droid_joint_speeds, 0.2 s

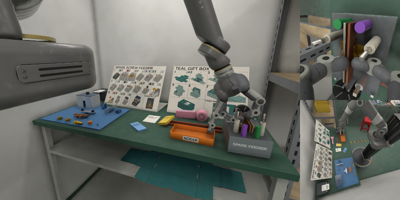R joints 24 49 -11 104 -59 20 -79, 518 -420 906, 4 -47 -88, -7 88 -47, 3, tips 0 -14 157, 30 124 157, 0 12 160, -30 124 157. Torso joints 871. Base. Camera -99 -325 1130, 87 40 -27, 42 -91 -1

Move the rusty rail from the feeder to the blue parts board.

[0.00, 0.00, 0.00, 0.00, 0.00, 0.00, 0.00, 1.00, 0.000, 0.021, -0.004, 0.000, 0.000, 0.000, 0.000, -0.026, -0.003, 0.000, 0.000, 0.000, 0.000, 0.000, 0.000, 0.00]
